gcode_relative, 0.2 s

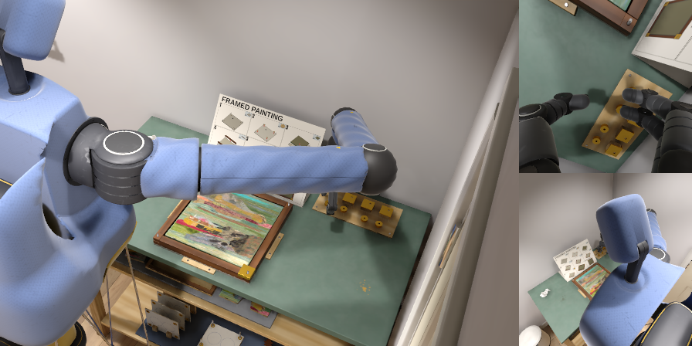R 731 -549 101, 0 1 -100, 91 42 0, 48, tips 0 -36 160, 15 34 161, -15 35 161. Base. Camera -646 -861 1571, 66 28 -70, 43 -90 5

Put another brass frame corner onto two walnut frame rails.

G91 G1 X13.3 Y-4.7 Z-0.2 A0.1 B-0.1 C-2.5 S47.9
